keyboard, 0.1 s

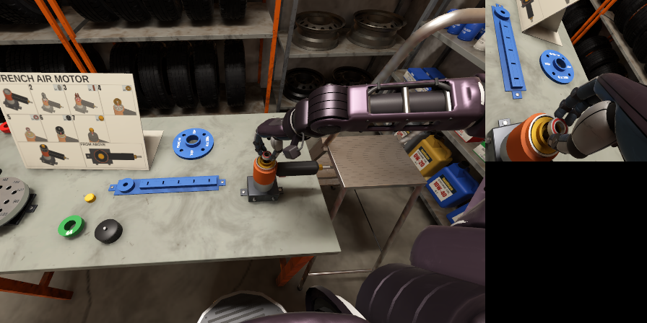R 59 393 331, -1 100 0, -72 0 70, 17, tips 13 24 105, 21 53 105, 5 53 105, -9 36 47, -19 35 42. Base. Camera 583, 0 79 61, 100 0 0

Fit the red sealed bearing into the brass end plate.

> f1 k1 x14
